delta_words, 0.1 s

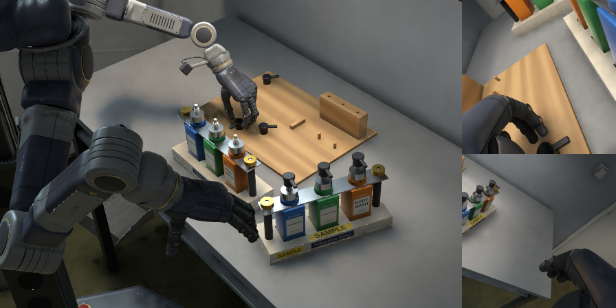R -91 775 763, 0 100 0, 92 0 38, 96, tips 15 -12 123, 21 106 124, 4 106 125, -13 107 122, -28 104 102. L -61 1121 1533, 0 100 0, -76 0 65, 35, tips 15 -22 124, 24 -72 125, 6 -72 125, -10 -40 66, -22 -39 60. Base. Camera 1160, -5 63 78, 100 7 0

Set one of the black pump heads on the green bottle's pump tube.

R right 0 L down 10 tipaway 0 close 5t500496500i500504500m500503500r500499500l500500500 B500500500
